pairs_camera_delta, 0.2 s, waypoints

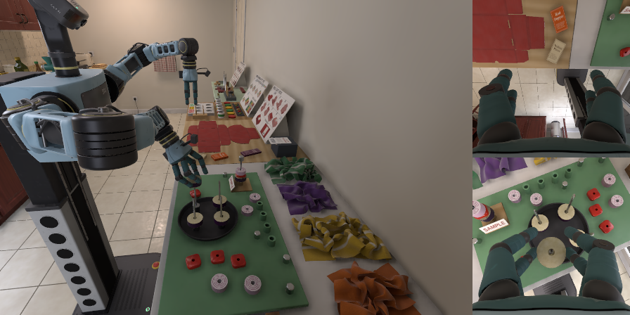R -128 64 742, 54 80 27, -26 46 -85, 38, tips 19 -27 131, 19 27 131, -19 28 131, -19 -28 131. L -210 -280 1071, -2 88 48, 14 48 -87, 112, tips 19 66 131, 19 -66 131, -19 -66 131, -19 66 131. Base. Camera 1444, 2 -88 -48

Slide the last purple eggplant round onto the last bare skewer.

R: position x=-1 y=+24 z=+13 rotation rx=+0.0 ry=-0.1 rz=+0.0 grip=+1 thumb thumb_x=+0 thumb_y=+0 thumb_z=+0 index index_x=+0 index_y=+1 index_z=-1 middle middle_x=+0 middle_y=-10 middle_z=-2 ring ring_x=+0 ring_y=+10 ring_z=-2 | L: position x=+0 y=+0 z=+0 | base forward=+0 left=+0 turn_left=+0.0
